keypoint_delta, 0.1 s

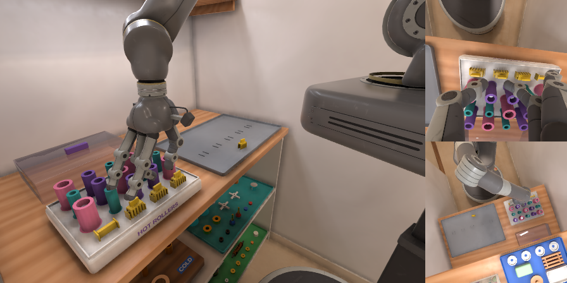R -134 270 428, -3 100 -4, -55 -5 -83, 32, tips 0 -29 176, 30 107 171, 0 26 178, -30 108 169. Base. Camera 392, -1 43 90, 100 2 0

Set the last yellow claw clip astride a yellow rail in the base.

R529497537503500502495500497t500500500i500510492m500501500r500514490 B500500500
